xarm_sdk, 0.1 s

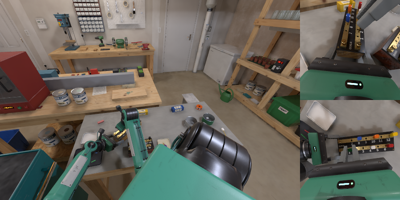R 545 -382 105, 48 0 -88, 0 -100 0, 14. L 561 -346 28, -4 -87 -50, -100 5 -1, 75. Camera 105 -73 727, 45 -66 -60, -82 -57 0
right.set_servo_cartesian([544.6, -382.4, 105.0, 179.7, -28.4, 0.4])
right.set_gripper_position(111)
left.set_servo_cartesian([560.6, -346.5, 27.5, -179.4, -60.1, -93.3])
left.set_gripper_position(579)

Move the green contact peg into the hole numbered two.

right.set_servo_cartesian([543.9, -398.0, 103.9, 179.5, -28.4, -2.2])
right.set_gripper_position(3)
left.set_servo_cartesian([561.0, -346.5, 27.7, -178.1, -60.0, -94.3])
left.set_gripper_position(424)
